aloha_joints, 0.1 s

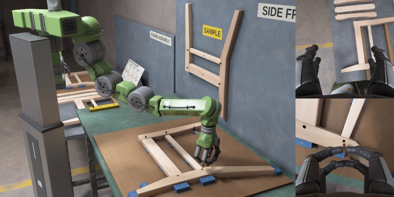R joints 70 34 28 37 138 122 66, 279 -729 903, 0 0 -100, 100 3 0, 2, tips 18 -10 131, 18 9 130, -18 5 129, -18 -5 129. L joints 63 26 -1 107 133 131 -138, 329 688 1004, 22 43 -88, 89 -46 0, 126, tips 18 74 147, 18 -74 147, -18 -74 147, -18 74 147. Torso joints 745. Base. Camera -664 -1455 1646, 61 71 -36, 75 -66 -3
[1.105, 0.458, -0.010, 1.866, 2.317, 2.280, -2.409, 1.00, 0.018, 0.074, 0.147, 0.018, -0.074, 0.147, -0.018, -0.074, 0.147, -0.018, 0.074, 0.147, 1.215, 0.596, 0.485, 0.642, 2.407, 2.135, 1.155, 0.02, 0.018, -0.010, 0.131, 0.018, 0.009, 0.130, -0.018, 0.005, 0.129, -0.018, -0.005, 0.129, 0.745, 0.000, 0.000, 0.000]

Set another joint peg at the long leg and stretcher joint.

[1.105, 0.458, -0.010, 1.866, 2.317, 2.280, -2.409, 1.00, 0.018, 0.074, 0.147, 0.018, -0.074, 0.147, -0.018, -0.074, 0.147, -0.018, 0.074, 0.147, 1.215, 0.589, 0.485, 0.647, 2.409, 2.133, 1.157, 0.00, 0.018, 0.003, 0.123, 0.018, -0.012, 0.114, -0.018, -0.011, 0.117, -0.018, 0.010, 0.118, 0.745, 0.000, 0.000, 0.000]
